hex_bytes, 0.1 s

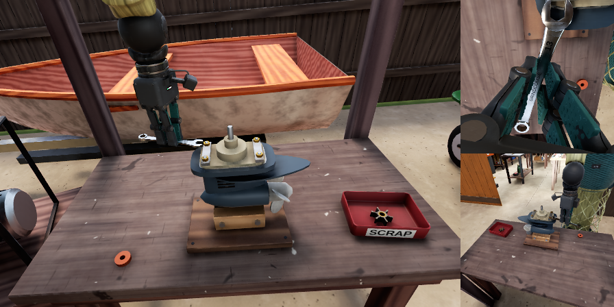R -167 296 525, 0 100 0, -31 0 -95, 13. Base. Camera 553, -4 56 83, 100 7 0

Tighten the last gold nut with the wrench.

8237F97F7800800800FFF800800800
